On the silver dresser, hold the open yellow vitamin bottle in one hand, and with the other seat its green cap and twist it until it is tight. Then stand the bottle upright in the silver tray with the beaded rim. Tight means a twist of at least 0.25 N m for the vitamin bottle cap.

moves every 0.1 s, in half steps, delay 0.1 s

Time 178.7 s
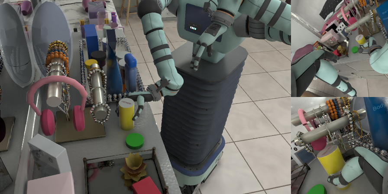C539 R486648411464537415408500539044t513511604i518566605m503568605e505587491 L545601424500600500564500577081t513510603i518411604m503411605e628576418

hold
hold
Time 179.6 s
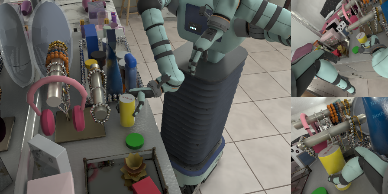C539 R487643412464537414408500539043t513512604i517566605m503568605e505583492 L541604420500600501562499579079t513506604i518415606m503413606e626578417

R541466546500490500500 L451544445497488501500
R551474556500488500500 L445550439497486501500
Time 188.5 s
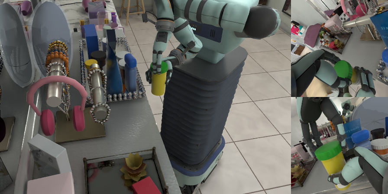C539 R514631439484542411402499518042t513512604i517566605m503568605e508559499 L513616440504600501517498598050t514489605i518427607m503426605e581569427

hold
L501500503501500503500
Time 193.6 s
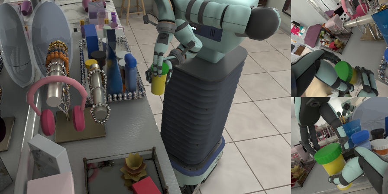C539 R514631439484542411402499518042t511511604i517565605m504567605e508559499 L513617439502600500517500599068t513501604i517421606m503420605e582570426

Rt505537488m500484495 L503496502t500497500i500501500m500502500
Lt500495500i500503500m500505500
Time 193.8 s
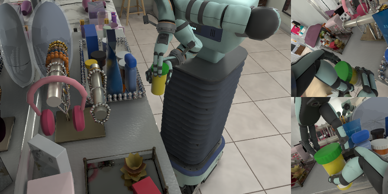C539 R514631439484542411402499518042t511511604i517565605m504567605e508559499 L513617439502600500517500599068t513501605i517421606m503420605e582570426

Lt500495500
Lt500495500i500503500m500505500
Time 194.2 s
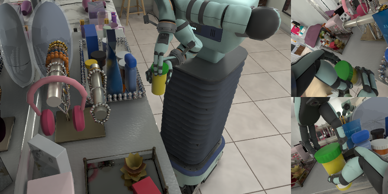C539 R514631439484542411402499518042t513511604i517565605m504567605e508559499 L513617439502600500517500598057t513495604i517424606m503426605e582570426

Lt500501500i500503500m501500500
Lt500501500i500503500
Li500503500
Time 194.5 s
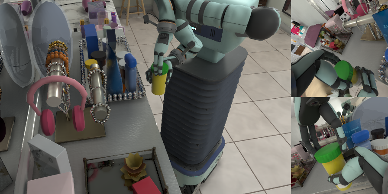C539 R514631439484542411402499518042t513511604i517565605m503567605e508559499 L513617439502600500518500598056t513495604i517426606m503426606e582570426

Li500499500
Lt500486500i500506500m500505500
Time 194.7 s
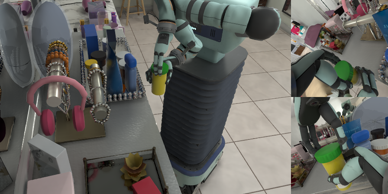C539 R514631439484542411402499518042t513511604i517565605m503567605e508559499 L513617439502600500518500598057t513496604i517427606m504426606e582570426

Lt501472497i500515499m500509499
Lt503463492i500523497m500513498
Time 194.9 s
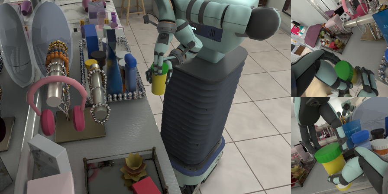C539 R514631439484542411402499518042t513511604i517565605m503567605e508559499 L513617439502600500517500598055t513495605i517427606m504426606e582570426

Lm500513497
Lt503465491i499524496m500514497
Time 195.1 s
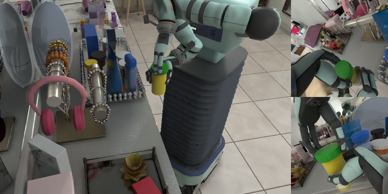C539 R514631439484542411402499518042t513511604i517565605m503567605e508559499 L513617439502600500518499598052t513492605i518428606m504427606e582570426

hold
hold
L501498503500524500500
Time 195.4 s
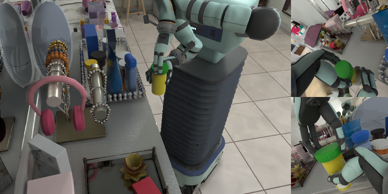C539 R514631439484542411402499518042t514511605i517565605m503567605e508559499 L513617439502600500518499598051t513492605i518428606m503427605e582570426

L500498504502552501500
L501498503503574499500
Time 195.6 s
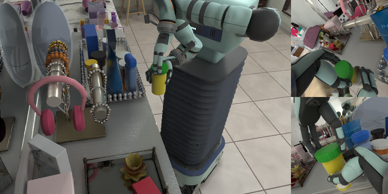C539 R514631439484542411402499518042t514511605i517565605m503567605e508559499 L513617439502600500525499597051t513492605i518428606m503427605e583572425

L501498503503588499500e545606461
L501498503502596501500
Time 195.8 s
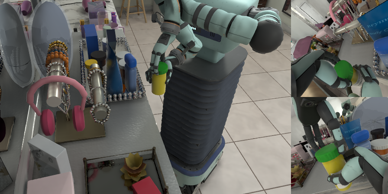C539 R514631439484542411402499518042t514511605i517565605m503567605e508559499 L513617439502600501550498586051t513492605i517428606m503427605e588580421

L501498503501598503500
L501498503502596501500e526594494
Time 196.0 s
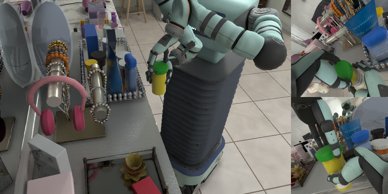C539 R514631439484542411402499518042t515511605i517565605m503567605e508559499 L513617439503600501578497563051t513492605i517428606m503428605e593592417

Rt500537488m500485496 L500498504502596501500
L499500506503598502500
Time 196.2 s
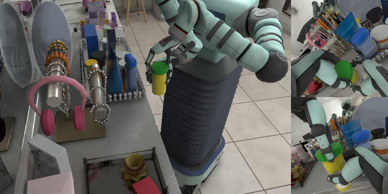C539 R514631439484542411402499518042t515511605i517565605m503567605e508559499 L514617439503600500595497530051t513492605i517428606m503428605e596602416

L500500504503598502500e484546512
L500498504502590501500
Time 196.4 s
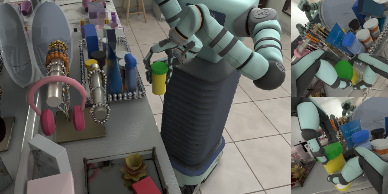C539 R514631439484542411402499518042t515511605i517565605m503567605e508559499 L514617439502600500600498493051t513492605i517429606m503428605e596608417

L499498506502580501500
L499496506502568501500e464504512
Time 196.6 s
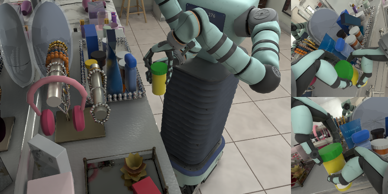C539 R514631439484542411402499518042t514511604i517565605m502567605e508559499 L514618439502600500592498460051t514492605i517429606m503428605e594611418

L499496506502556501500t500465491
Rt499536488i501477494 L499496506501546498500
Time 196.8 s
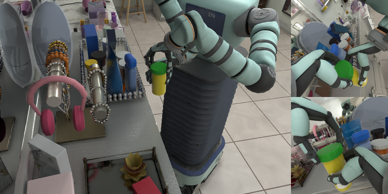C539 R514631439483542411402499518042t514511604i517565605m502567605e508559499 L514618439501600500578499437051t515492605i517429606m503428605e591612419

L500496504501540498500t497464491
L501496507500528500500
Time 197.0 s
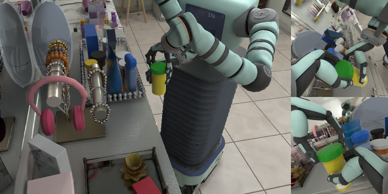C539 R514631439483542411402499518042t514511604i517565605m502567605e508559499 L514618439502600500566499425051t516492605i517428605m503429605e588611420

L499496506500514500500
L500496504500510500500
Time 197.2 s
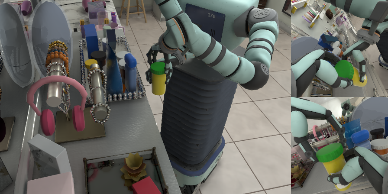C539 R514631439483542411402499518042t514512604i518565605m503567605e508559499 L514617439502600500557499418051t516492605i517429605m503429605e586610420

L500498504500510500500t495465491m502512498
L500498504501510498500
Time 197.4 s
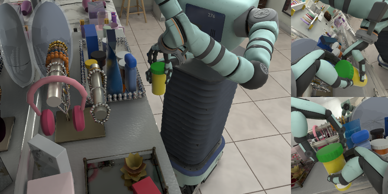C539 R514631439483542411402499518042t514512604i518565605m503567605e508559499 L514617439501600500554500416051t516492605i517428605m503429605e586610421

L500496504501510498500
hold
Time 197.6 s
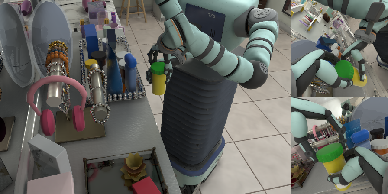C539 R514631439483542411402499518042t514512604i518565605m503567605e508559499 L514618439502600501552500414051t516492605i517429605m503429605e585609421

Rt498536488m501485496 Lt494465490
hold
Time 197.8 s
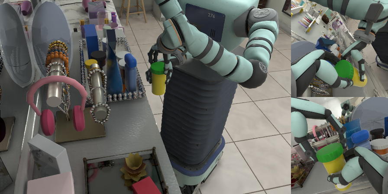C539 R514631439483542411402499519042t514512604i518565605m503567605e508559499 L514617439502600501550500413051t516492605i517429605m503429605e585609421

hold
L500498504t495481497i500512499m501506499
Lt500500501i500501500m500501500
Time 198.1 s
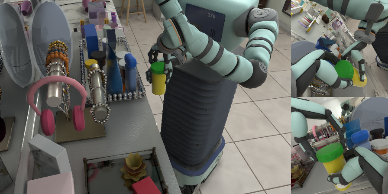C539 R514631439483542411402499519042t514512604i518565605m503567605e508559499 L514617439502600501550500414051t516492605i517429605m503429605e585609421

Lt500501500i500499500m500499500
Lt499501500i500498500m500498500
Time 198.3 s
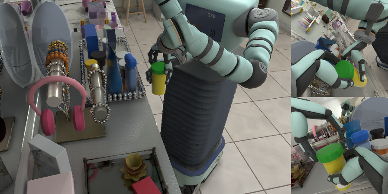C539 R514631439483542411402499519042t513512604i518565605m503567605e508559499 L514618439502600501550500413054t518495605i517428605m503429605e585609421

Lt498500500i500497500m500497500
Lt498501500i500497500m500496500
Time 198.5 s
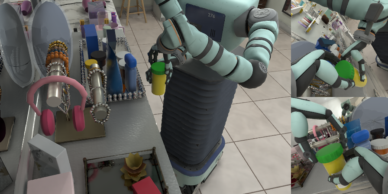C539 R514631439483542411402499518042t513512604i518565605m503567605e508559499 L514618439502600501550500413056t519496605i517427605m503427605e585609421

Lt496508499i500492500m500492500
Lt494510499i501490500m500490500
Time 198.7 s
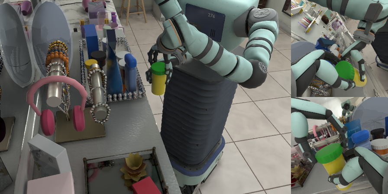C539 R514631439484542411402499518042t512512604i518565605m503567605e508559499 L514618439502600501549500413060t518498605i517425606m503425605e585609421

Lt493509499i501493500m501494500
Lt496503500i501498500
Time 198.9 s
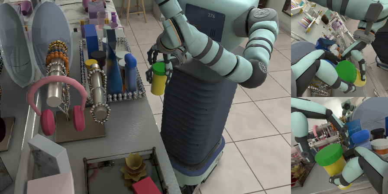C539 R514631439484542411402499518042t509511604i519564605m503568605e508559499 L514618439502600501549500413074t514504604i517417606m503419605e585609421

L501490503t499501501i500499500m500497500
Rt506536489 L501480503
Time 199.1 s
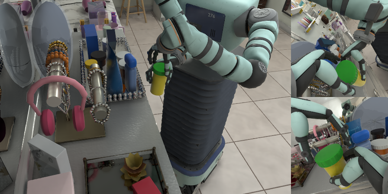C539 R514631439484542411402499518042t508511604i519564605m504568605e508559499 L514617439502600501549500413077t512507604i518417606m504418605e585609421

L503468502m500498500
Rt508536489 L505452498
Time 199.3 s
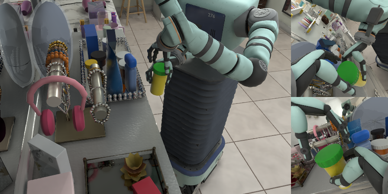C539 R514631439484542411402499518042t508511604i519564605m504568605e508559499 L514615439502600501549500413079t512507604i517415606m503415605e585607421

R500496509500502500500 L503446486
R499496518500508500500 L504450465
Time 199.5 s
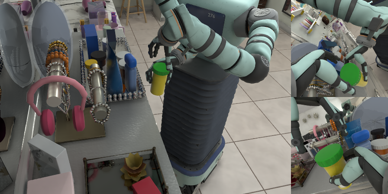C539 R514631439483542411402499518042t509511604i519564605m504568605e508559499 L515609438502600501549500413079t512507604i517415606m503415605e585604420

R498496529500514500500 L503458454
R496496539500520500500e500510496 L504470452
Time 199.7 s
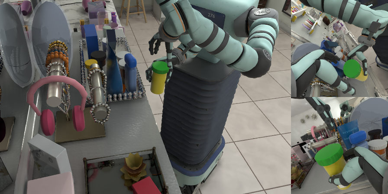C539 R513631441480542411402499522042t510511604i519564605m504568605e509559499 L515605434502600501549500413079t512507604i517415606m504415605e584599420

R494498552502526501500t506537488i498478494e498512495 L503478463
R492498562502532501500e498512495 L502486476
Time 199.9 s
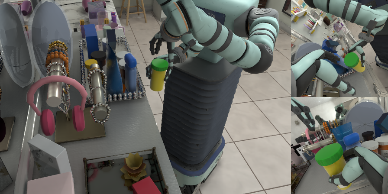C539 R513631446472542414405499530042t511511604i519564605m504568605e509559499 L515602428502600501549500413079t512507604i517415606m504415605e584595420

R492496567500536500500e499516493 L500492488
R492496567499536502500e497514494 L501494498
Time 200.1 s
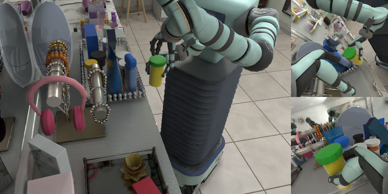C539 R511631453462542418409498542042t512511604i518564605m503567605e509560499 L515601425502600501549500413079t512507604i517415606m504415605e584593420

R492496567501536503500
R492498567502536501500 L500498504
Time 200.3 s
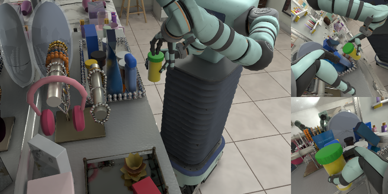C539 R510631460451542424415498553042t512511604i518564605m503567605e509561498 L515601425502600501549500413079t512507604i517415606m504415605e584592421

R493498565502536501500
R492498567502538501500
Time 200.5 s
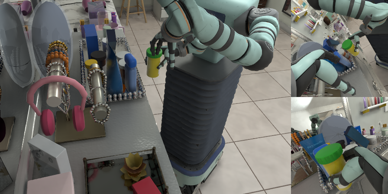C539 R509631468441542431423497564042t512511604i518564605m503567605e510561498 L515601425502600501549500413079t512507604i517415606m504415605e584592421

R489498568500538500500
R489496568500536500500e495500502
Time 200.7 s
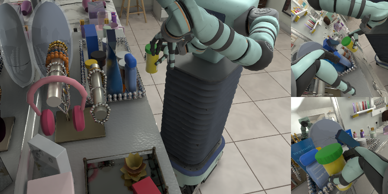C539 R508631475432542440433497574042t512511604i518564605m503567605e510562497 L515601425502600501549500413079t512507604i517415606m504415605e584592421

R490496566502536501500e496496502
R490496566501538503500e492500502
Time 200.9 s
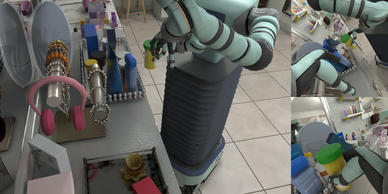C539 R507631482424542450444497582042t512511604i518564605m503567605e509562498 L515601425502600501549500413079t512507604i517415606m504415605e584592421

R490498566501538503500e487504502
R489498565502538501500t505537488e476502505
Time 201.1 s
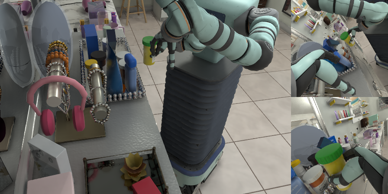C539 R505631490418542461456496590042t512511604i518564605m503567605e508562498 L515601425502600501549500413079t512507604i517415606m504415605e584592421

R485498567500536500500e466506508
R478498568500536500500e461504512
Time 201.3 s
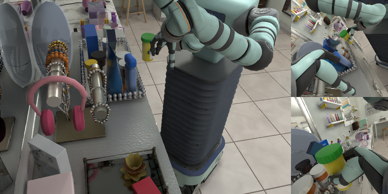C539 R504631497413542473469495595042t513511604i518564605m503567605e506562498 L515601425502600501549500413079t512507604i517415606m504415605e584592421

R463500569500536500500e447502520
R446502571500534500500
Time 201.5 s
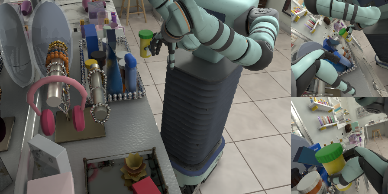C539 R501631505410542485481496598042t514511604i518564605m503566605e502562500 L515601425502600501549500413079t512507604i517415606m504415605e584592421

R431502569500530500500
R422504564500526500500
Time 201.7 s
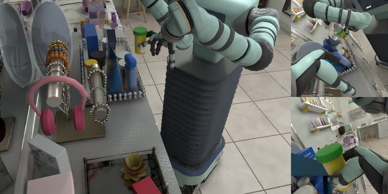C539 R494631513409542496493495600042t514511604i518564605m503566605e494563503 L515601425502600501549500413079t512507604i517415606m504415605e584592421

R424504556500520500500
R437502547502516501500
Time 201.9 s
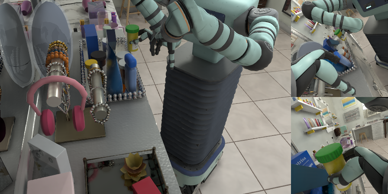C539 R485632519409542504502496600042t514511604i518564605m503566605e485563509 L515601425502600501549500413079t512507604i517415606m504415605e584592421

R452500535502514501500
R467500525500510500500
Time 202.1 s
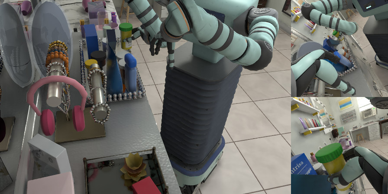C539 R479632524409541509508495600042t514511604i518564605m503566605e479562514 L515601425502600501549500413079t512507604i517415606m504415605e584592421

R482498515
hold
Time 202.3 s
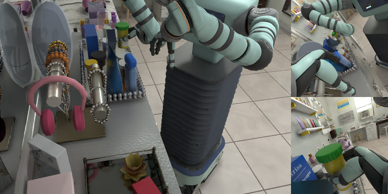C539 R476633526410542512511495599042t514511604i518564605m503566605e476561517 L515601425502600501549500413079t512507604i517415606m504415605e584592421

Rt502538488
R502498501
hold
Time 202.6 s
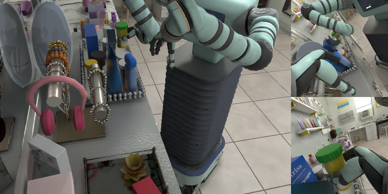C539 R475633527410542512511495599042t514511604i518564605m503566605e475561518 L515601425502600501549500413079t512507604i517415606m504415605e584592421

hold
hold
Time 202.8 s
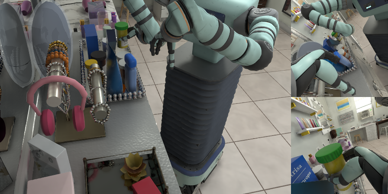C539 R475633527410542512511495599042t514511604i518564605m503566605e475561518 L515601425502600501549500413079t512507604i517415606m504415605e584592421

R502498501
hold
R502498501
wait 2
R496506500498500503500
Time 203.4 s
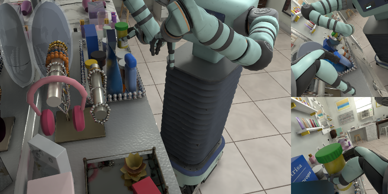C539 R475633526410542512511495599042t514511604i518564605m503566605e475561518 L515601425502600501549500413079t512507604i517415606m504415605e584592421

R489516499495500504500
R490524501495500504500
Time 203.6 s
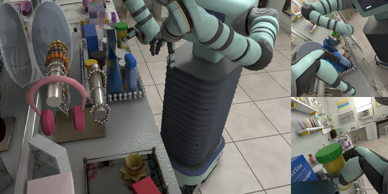C539 R475634526409541512511496599042t514511604i518564605m503566605e475562518 L515601425502600501549500413079t512507604i517415606m504415605e584592421

R496530502t501537488m501486495
R499532502
